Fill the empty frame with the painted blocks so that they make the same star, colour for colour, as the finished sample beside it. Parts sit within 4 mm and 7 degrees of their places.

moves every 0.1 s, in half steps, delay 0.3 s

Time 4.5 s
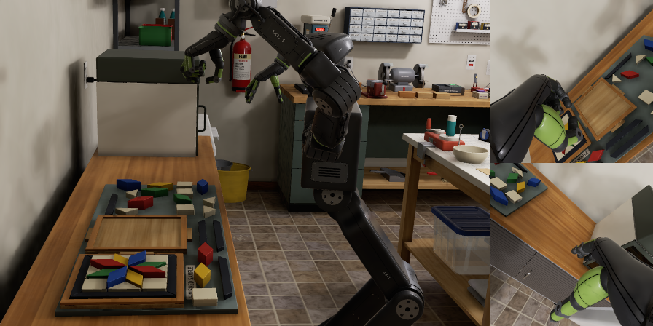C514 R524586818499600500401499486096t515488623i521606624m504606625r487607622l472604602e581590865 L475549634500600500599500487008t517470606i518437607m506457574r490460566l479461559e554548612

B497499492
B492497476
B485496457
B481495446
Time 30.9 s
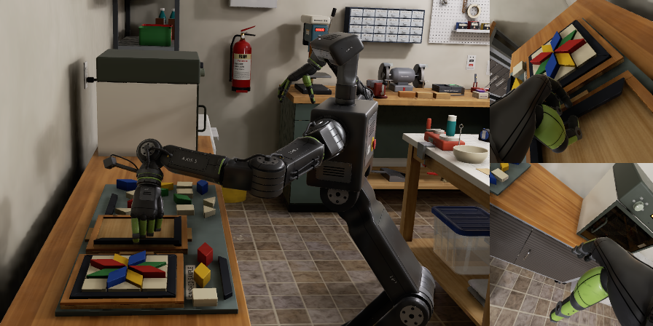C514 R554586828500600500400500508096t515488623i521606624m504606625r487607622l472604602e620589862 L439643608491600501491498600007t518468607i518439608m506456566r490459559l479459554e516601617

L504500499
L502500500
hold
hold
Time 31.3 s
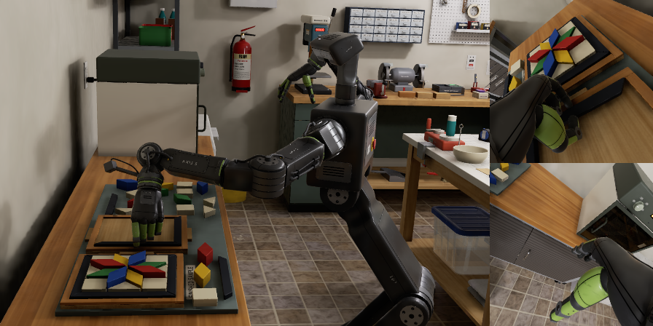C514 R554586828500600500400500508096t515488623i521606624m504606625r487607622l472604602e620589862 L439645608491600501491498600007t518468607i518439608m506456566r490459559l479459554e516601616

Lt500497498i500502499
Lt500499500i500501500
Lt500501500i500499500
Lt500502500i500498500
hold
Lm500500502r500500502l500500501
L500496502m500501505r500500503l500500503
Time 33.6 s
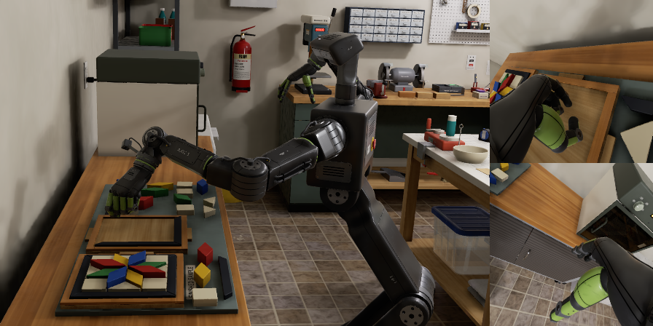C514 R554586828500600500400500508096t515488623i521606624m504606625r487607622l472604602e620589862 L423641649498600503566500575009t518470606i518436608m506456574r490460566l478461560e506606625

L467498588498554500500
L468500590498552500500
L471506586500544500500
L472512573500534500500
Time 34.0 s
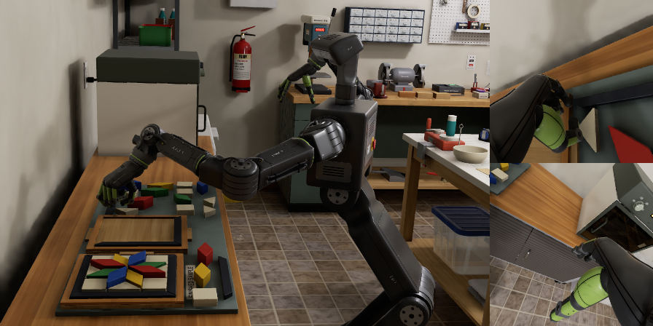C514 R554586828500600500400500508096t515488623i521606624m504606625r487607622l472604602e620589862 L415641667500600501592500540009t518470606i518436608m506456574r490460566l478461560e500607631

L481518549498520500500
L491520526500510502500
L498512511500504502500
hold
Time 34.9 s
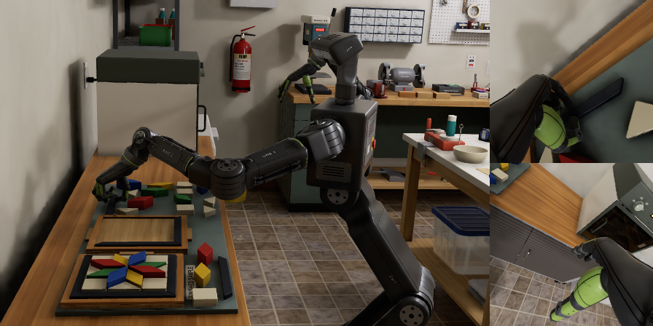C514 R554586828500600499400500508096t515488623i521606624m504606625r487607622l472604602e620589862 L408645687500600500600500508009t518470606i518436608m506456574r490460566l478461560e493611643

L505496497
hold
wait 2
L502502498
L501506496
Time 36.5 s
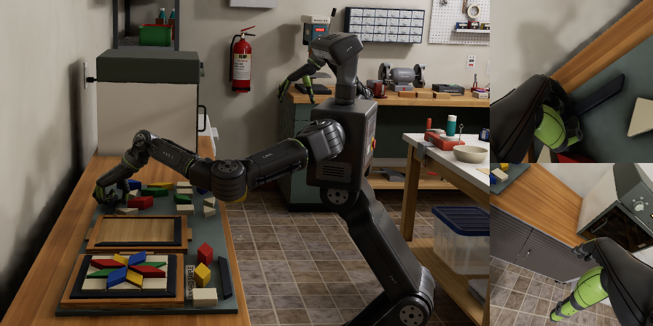C514 R554586828500600499400500508096t515488623i521606624m504606625r487607622l472604602e620589862 L408647686500600500600500508007t518469607i518438608m506456574r490460566l478461560e493612642

hold
Lm500500497r500500497l501500497
L502498498m500500497r500500497l500500498
L502496498
L502494498m500500497r500499497l500499498
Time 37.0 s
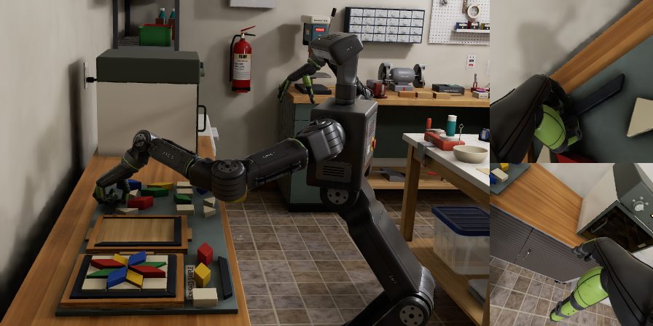C514 R554586828500600499400500508096t515488623i521606624m504606625r487607622l472604602e620589862 L408647686500600500600500508006t518468606i518438608m507456571r490460564l479460558e493612642

L501484496
L503470493
L504460471
L507460433e521476461
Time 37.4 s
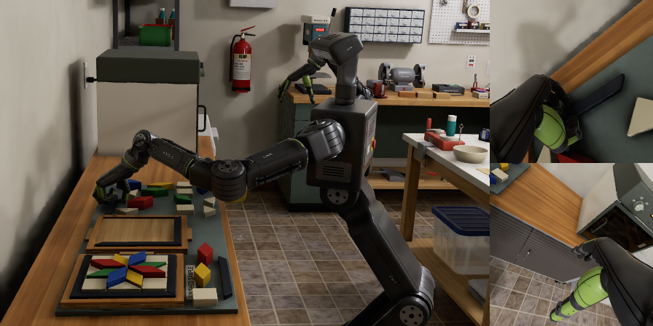C514 R554586828500600499400500508096t515488623i521606624m504606625r487607622l472604602e620589862 L408647686500600500600500508007t518468606i518438608m507456568r490460561l478460556e493612642

L512472398e533474444
L513486373
L512494363502500500500
L512498363
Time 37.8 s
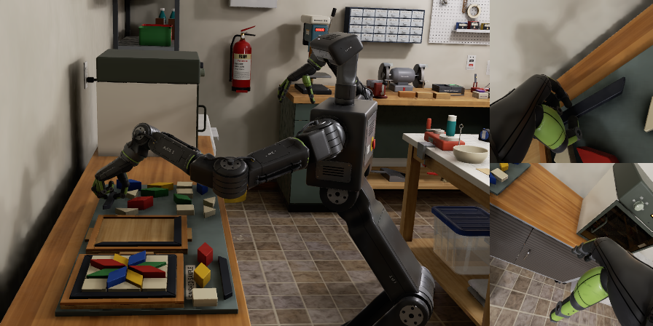C514 R554586828500600499400500508096t515488623i521606624m504606625r487607622l472604602e620589862 L409640679500600499600500508006t518468606i518438608m507456567r490459560l478460554e495608638

L512500371
L511500385
L508502411
L506508440
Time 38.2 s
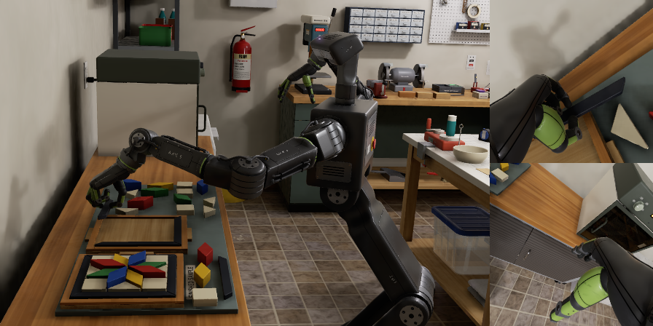C514 R554586828500600500400500508096t515488623i521606624m504606625r487607622l472604602e620589862 L411639651500600500600500508006t518468606i518438608m507456567r490459560l478460554e506604625

L503508467
L504502489
L502498500
hold
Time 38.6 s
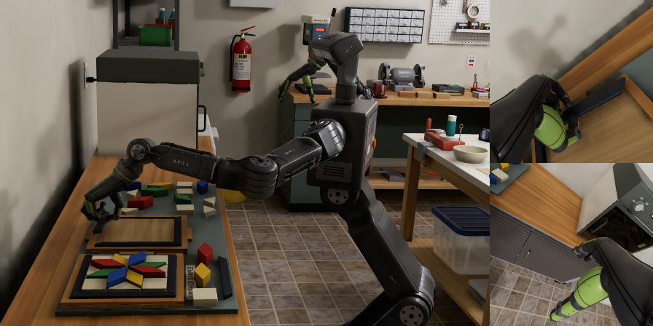C514 R554586828500600500400500508096t515488623i521606624m504606625r487607622l472604602e620589862 L413640632500600501600500508006t518468606i518438608m507456567r490459560l478460554e511602620

hold
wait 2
L501498504
hold
hold
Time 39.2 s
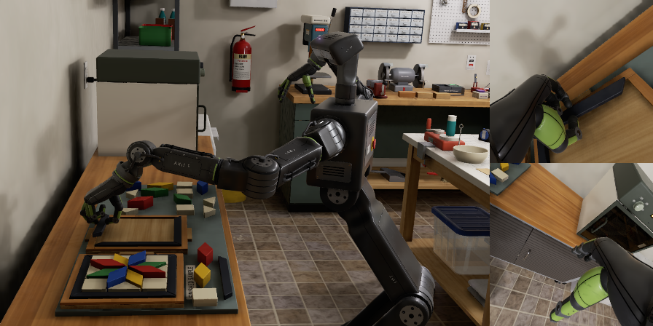C514 R554586828500600500400500508096t515488623i521606624m504606625r487607622l472604602e620589862 L413641629500600500600500508006t518468606i518438608m507456567r490459560l478460554e512602620

hold
L504498499512500498500
L506500499522498496500
L504502499515498495500
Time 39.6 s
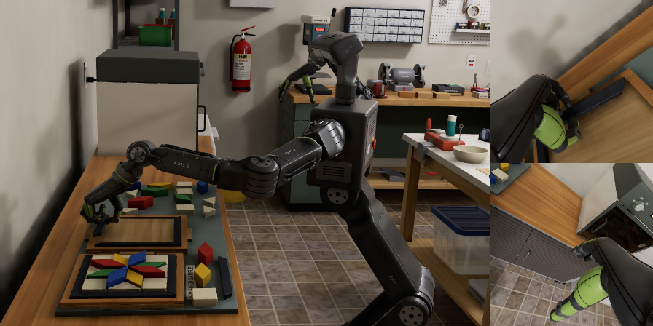C514 R554586828500600500400500508096t515488623i521606624m504606625r487607622l472604602e620589862 L413641629500600500600500508006t518468606i518438608m507456567r490459560l478460554e512602620

L502504502505500497500
L500504502
L502508502
L502510502
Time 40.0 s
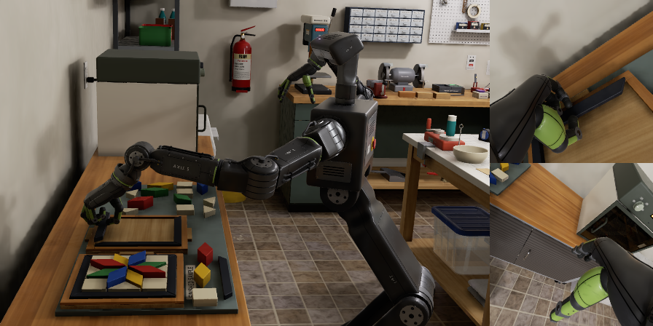C514 R554586827500600500400500508096t515488623i521606624m504606625r487607622l472604602e620589862 L413641630503599510600496509006t518468606i518438608m507456567r490459560l478460554e511603620

L502510500
L502508498
L499504496
L500502498
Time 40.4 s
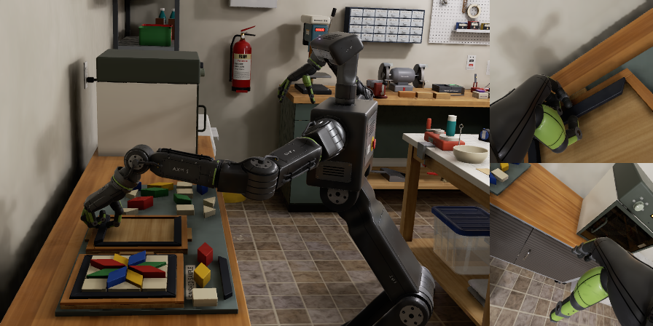C514 R554586828500600500400500508096t515488623i521606624m504606625r487607622l472604602e620589862 L413644630503599511600496509006t518468606i518438608m507456567r490459560l478460554e511603620

hold
L502500500
hold
hold
Lt500499499i500501500
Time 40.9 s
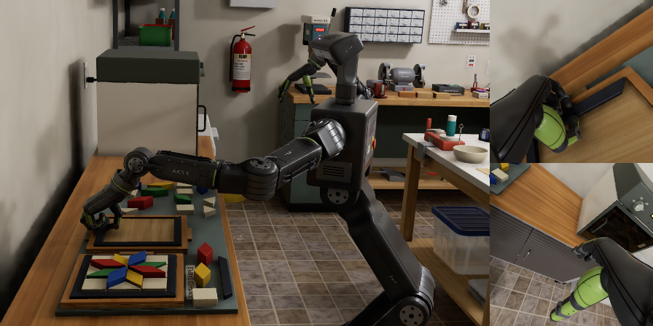C514 R554586828500600500400500508096t515488623i521606624m504606625r487607622l472604602e620589862 L413645629503599511600496509007t518468606i518438607m507456567r490459560l478460554e511604620

Lt500500501i500501500
Lt500502500i500498500
Lt500505500i500496500
Lt499510500i499489500m500500502r500500502l500500501
Lt497514502i497481501m500500504r500500503l500500502
Lt498511502i497481501m500500505r500499503
Lt499506501i497485501m500500504r500500503l500500502
Li499494501m500500503
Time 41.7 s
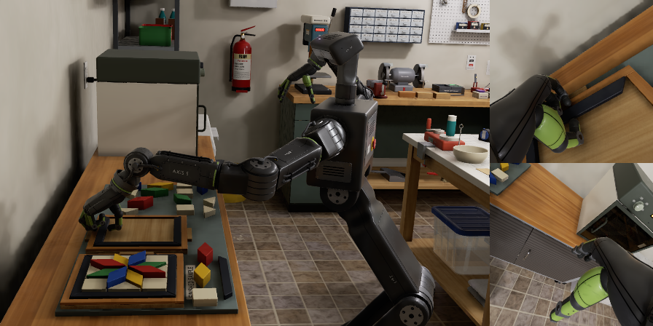C514 R554586828500600500400500508096t515488623i521606624m504606625r487607622l472604602e620589862 L413645629503599511600496509018t517476607i517431607m507456568r490459561l478460555e511604620

Li500503500r500500502l500500502
Li501506500r500500502
Li501505500
L502492502l501501501
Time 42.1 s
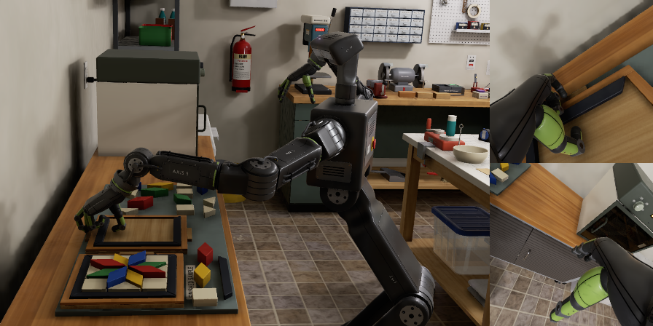C514 R554586828500600500400500508096t515488623i521606624m504606625r487607622l472604602e620589862 L413645629503599511600496509035t515485608i515414609m507456573r490459564l478460557e511604620

L500486502
L503478505i500501500
L508470517500504500500
L518470537500510502500
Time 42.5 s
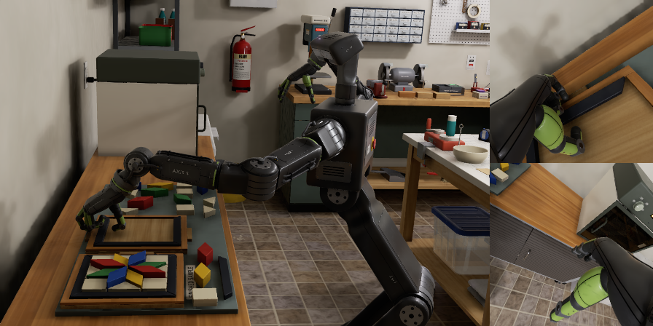C514 R554586828500600500400500508096t515488623i521606624m504606625r487607622l472604602e620589862 L413645629503599511600496509032t515485608i516420609m507456574r490459566l478460559e511604620

L528476566500518502500
L536484586498528500500
L543492597498536500500e510488490
L544496603498542500500
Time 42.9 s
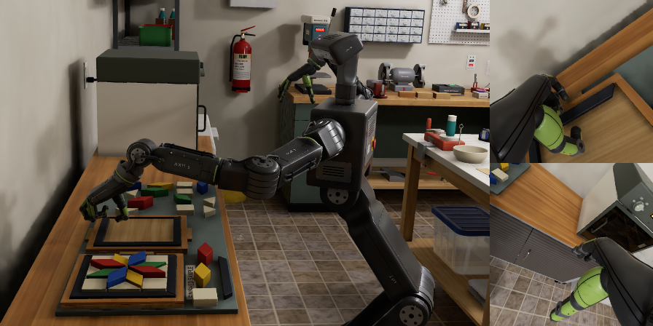C514 R554586828500600500400500508096t515488623i521606624m504606625r487607622l472604602e620589862 L415640633503599511600497505031t515485608i516421609m507456574r490459566l479461559e512602619

L543498601498544500500
L541498602498546500500
L541498600498548502500
L541498598498550502500
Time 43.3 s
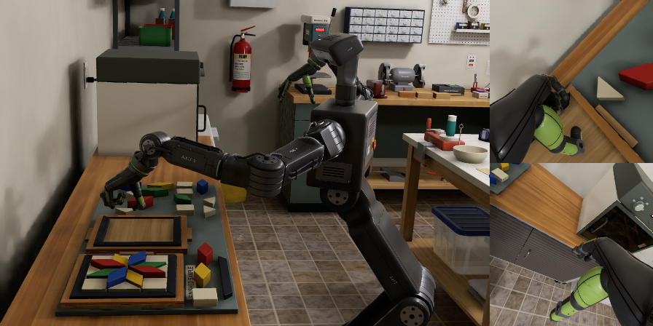C514 R554586828500600500400500508096t515488623i521606624m504606625r487607622l472604602e620590862 L424638656504600507597498476031t515485608i516421609m507456574r490459566l479461559e515601617

L540498596498552502500
L540498596498552502500
L542498595500550502500
L540498596500550502500
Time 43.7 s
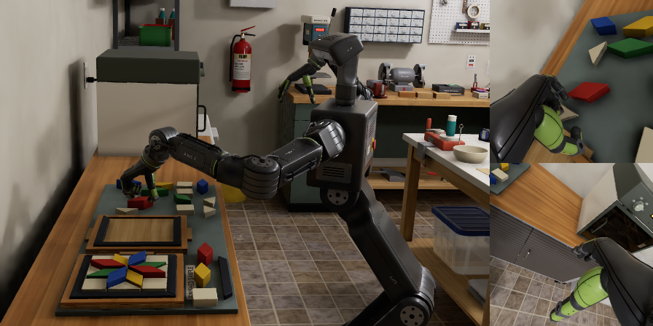C514 R554586828500600500400500508096t515488623i521606624m504606625r487607622l472604602e620590862 L433638677505600503582498443031t515485608i516421609m507456574r490459566l479461559e512603619

L540498596500550502500
L543498597500548502500
L543498599500546502500
L543498601500544502500
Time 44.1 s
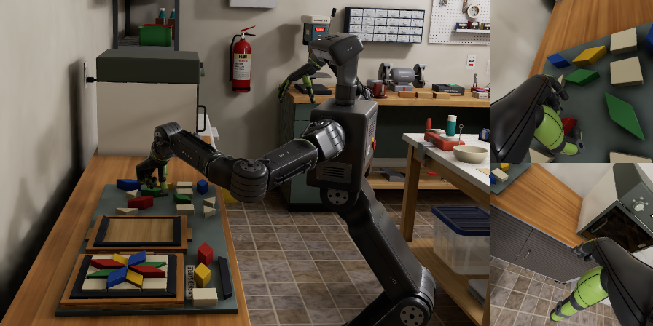C514 R554586828500600500400500508096t515488623i521606624m504606625r487607622l472604602e620590862 L441638698503600501555499417031t515485608i516421609m507456574r490459566l479461559e506607625

L543498601501542504500e460512561
L543502597501538504500e464508561
L539506588500530502500
L530512567500520500500
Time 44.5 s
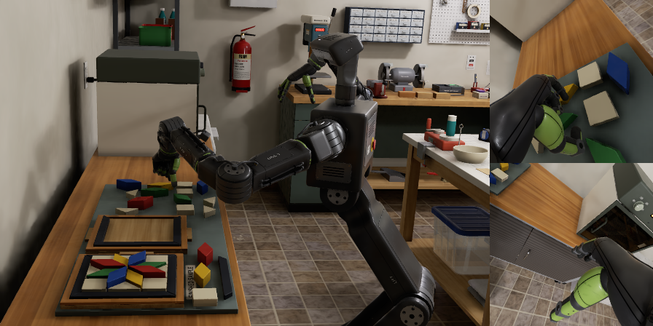C514 R554586828500600500400500508096t515488623i521606624m504606625r487607622l472604602e620590862 L450638719502600500524500403031t515485608i516421609m507456574r490459566l479461559e497611637

L521516541502510500500
L512514518502504500500
L505506503
hold
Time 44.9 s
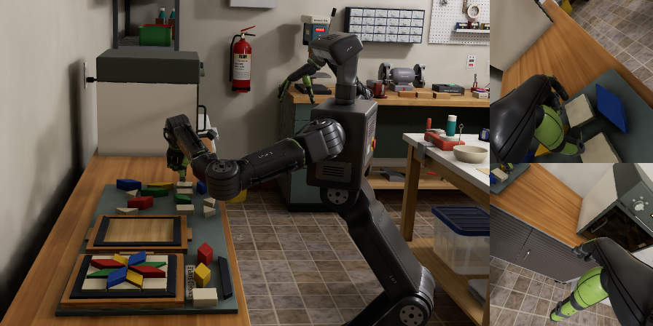C514 R554586828500600499400500508096t515488623i521606624m504606625r487607622l472604602e620589862 L457640735500600499505499400031t515485608i516421609m507456574r490459566l479461559e490614649

hold
hold
hold
hold
L501498496
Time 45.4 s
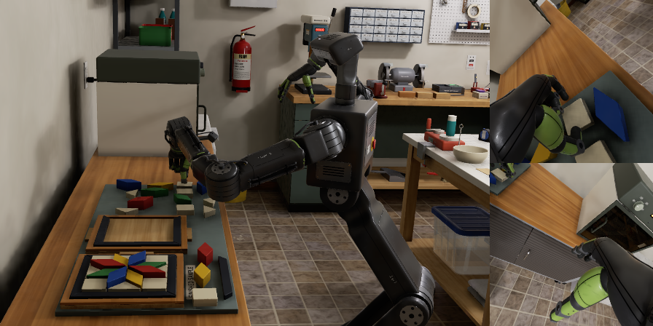C514 R554586828500600499400500508096t515488623i521606624m504606625r487607622l472604602e620589862 L458642738501600500503500400031t515485608i516421609m507456574r490459566l479461559e490615651

hold
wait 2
L500508498500500502500
L497518496
L497518496
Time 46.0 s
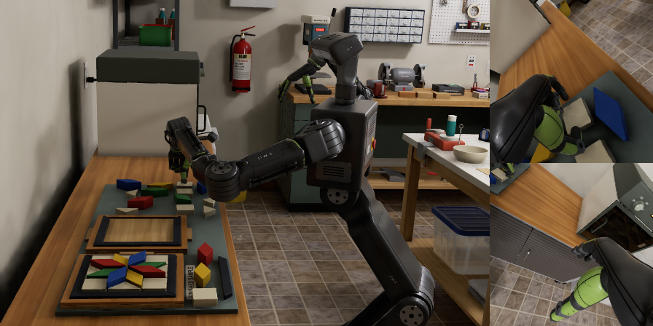C514 R554586828500600499400500508096t515488623i521606624m504606625r487607622l472604602e620589862 L458642738501600500503500400031t515485608i516421609m507456574r490459566l479461559e490615650

L500514498
hold
hold
hold
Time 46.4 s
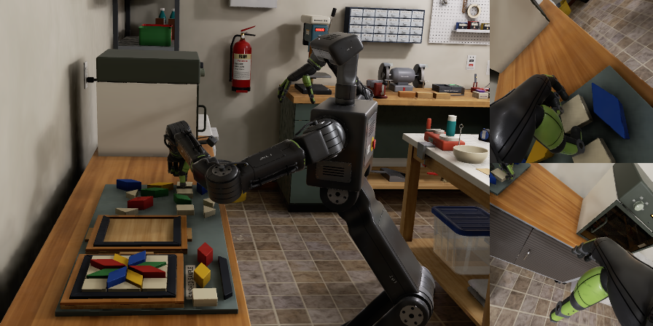C514 R554586828500600499400500508096t515488623i521606624m504606625r487607622l472604602e620589862 L457645738500600500503500400031t515485608i516421609m507456574r490459566l479461559e490616650

Lt501496498i501505499
hold
Lt501499500i500499500
Lt500500501i500501500r500500499l500500499
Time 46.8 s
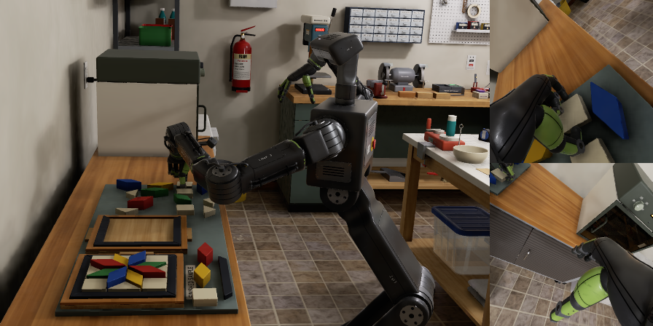C514 R554586828500600499400500508096t515488623i521606624m504606625r487607622l472604602e620589862 L457646738500600500503500400031t515485608i516421609m507456574r490459566l479461559e490617650

Lt500499500i500502499m500500497r500500497l500500497
Lt500497499i501504498
Li500504499m500500497r500500497l501500498
Lt500496499i500504499m500500497r500500497l501499498
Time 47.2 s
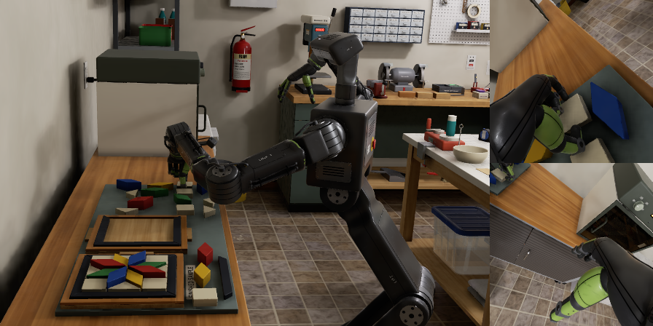C514 R554586828500600499400500508096t515488623i521606624m504606625r487607622l472604602e620589862 L457646738500600500503500400029t516483608i516422608m507456574r490460566l479461559e490617650

L502498498m500500497l500499498
L502494498m500500497r500499498
L501484496r500499498l500500499
L500470492
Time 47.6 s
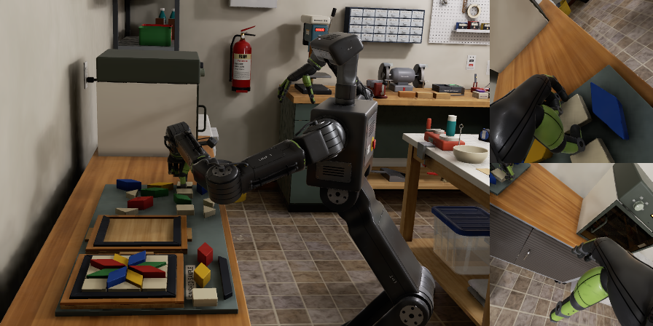C514 R554586828500600499400500508096t515488623i521606624m504606625r487607622l472604602e620589862 L457646738500600500503500400028t516483607i516424607m507456569r490460562l479460555e490617650

L499462465
L499462425
L497472388
L495486368
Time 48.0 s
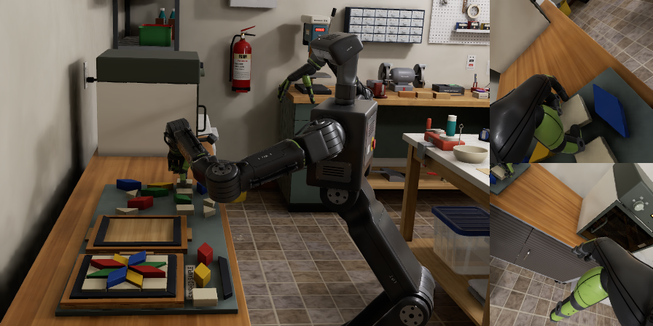C514 R554586828500600499400500508096t515488623i521606624m504606625r487607622l472604602e620589862 L457642737500600500503500400028t516482607i516424607m507456567r490459560l479460554e490615650

L495496358500498498500
L495498358
L496498360e567460427
L496498360500498500500
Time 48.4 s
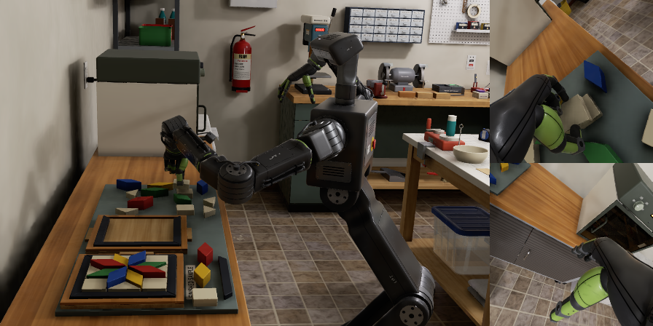C514 R554586828500600499400500508096t515488623i521606624m504606625r487607622l472604602e620590862 L456637712499600501503501400028t516482607i516424607m507456567r490459559l479460554e498611635

L496498360
L496500360498498498500
L496500360498498498500
L496498360
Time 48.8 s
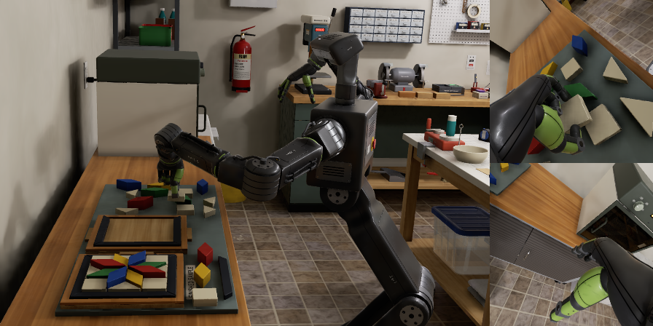C514 R554586828500600499400500508096t515488623i521606624m504606625r487607622l472604602e620589862 L455637682500600501505501400028t516482607i516424607m507456567r490459559l479460554e513604619

L494498360500498498500
L494498362
L496500370497498496500
L494502381497498495500
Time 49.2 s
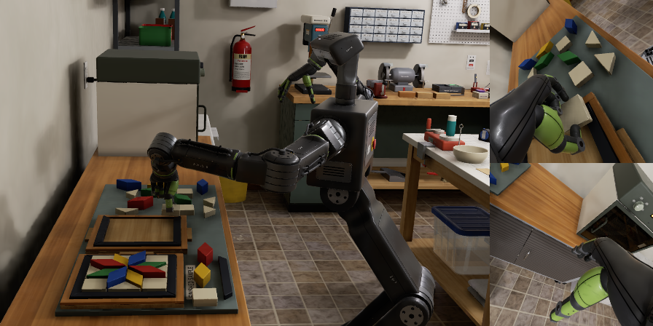C514 R554586828500600499400500508096t515488623i521606624m504606625r487607622l472604602e620589862 L454637651500600501507501400028t516482607i516424607m507456567r490459559l479460554e523596612

L495506407499500494500
L498510439499500494500
L498510470499500494500
L498504490
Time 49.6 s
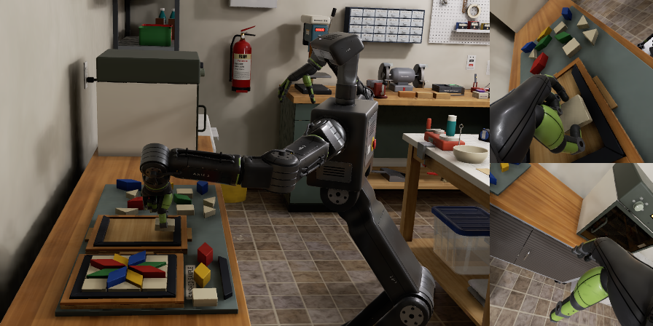C514 R554586827500600500400500508096t515488623i521606624m504606625r487607622l472604602e620589862 L453637624502600501508501400028t516482607i516424607m507456567r490459559l479460554e523597612

hold
hold
L503498504498500500500
hold
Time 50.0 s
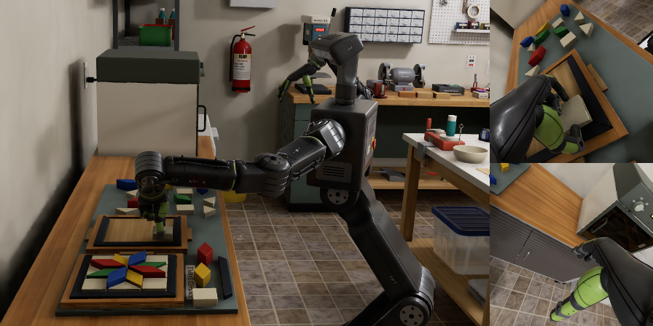C514 R554586827500600500400500508096t515488623i521606624m504606625r487607622l472604602e620589862 L453639617505600501508501400028t516482607i516424607m507456567r490459559l479460554e518600615

hold
hold
hold
L500498502
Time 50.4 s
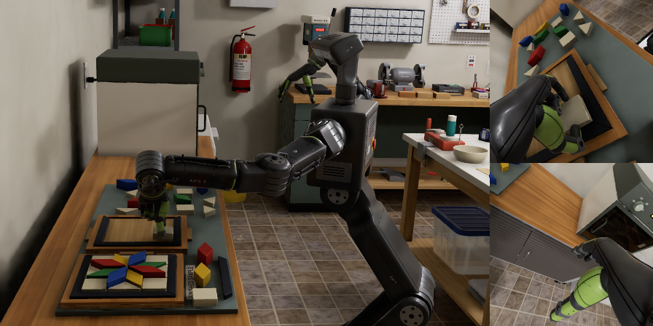C514 R554586827500600500400500508096t515488623i521606624m504606625r487607622l472604602e620589862 L453639618505600501508500400028t516482607i516424607m507456567r490459559l479460554e518599615

L501498504
hold
L501496504
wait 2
L500500500502502498500
L500502500
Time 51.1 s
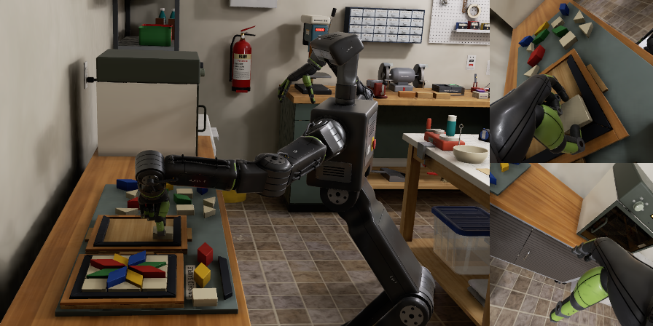C514 R554586827500600500400500508096t515488623i521606624m504606625r487607622l472604602e620589862 L453639618505600500508500400028t516482607i516424607m507456567r490459559l479460554e518599615

L498504502502500498500
L500508500
L500510502
L502510502
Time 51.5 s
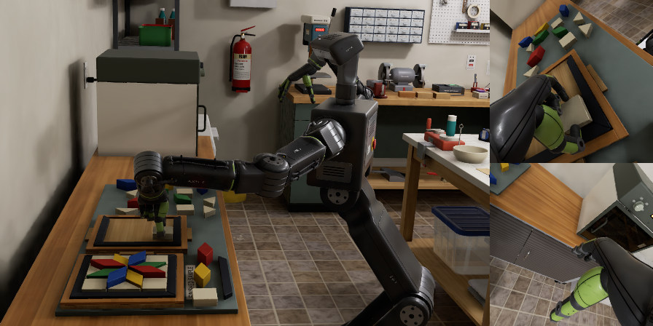C514 R554586827500600500400500508096t515488623i521606624m504606625r487607622l472604602e620589862 L453640618506600501507501400028t516482607i516424607m507456567r490459559l479460554e517600616

L504506499
L506504499
L504502499
hold
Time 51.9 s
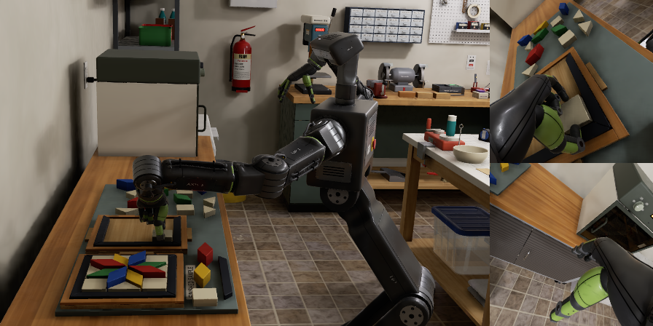C514 R554586827500600500400500508096t515488623i521606624m504606625r487607622l472604602e620589862 L453642618507600502508501400028t516482607i516424607m507456567r490459559l479460554e517601616

hold
hold
Lt499498500i500502500
Lt499500500i500501500
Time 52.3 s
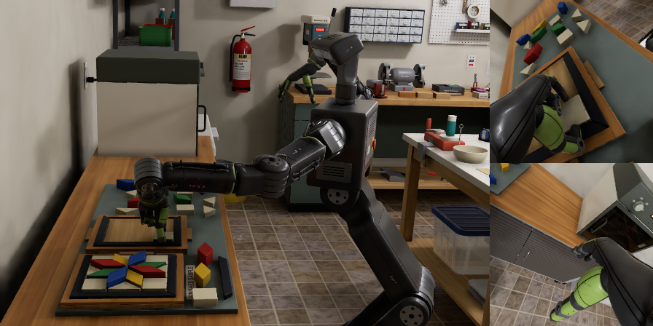C514 R554586827500600500400500508096t515488623i521606624m504606625r487607622l472604602e620589862 L453643617507600502508501400028t516482607i516424607m507456567r490459559l479460554e517601616

Lt500502500i500498500
Lt500503501i499497501
hold
Li500499501m500500504r500500502l500500502
L502496502m500500505r500502503
